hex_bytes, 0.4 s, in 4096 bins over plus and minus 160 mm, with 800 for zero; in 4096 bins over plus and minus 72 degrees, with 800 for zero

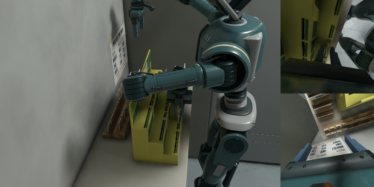R -39 575 1460, 1 100 0, -27 0 -96, 110. L 133 823 1043, -1 100 0, 98 1 -19, 20. Base. Camera 922, -3 56 83, 100 6 0

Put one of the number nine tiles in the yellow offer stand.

8008008008008008000008047C56917F27FF7B2D20800800800
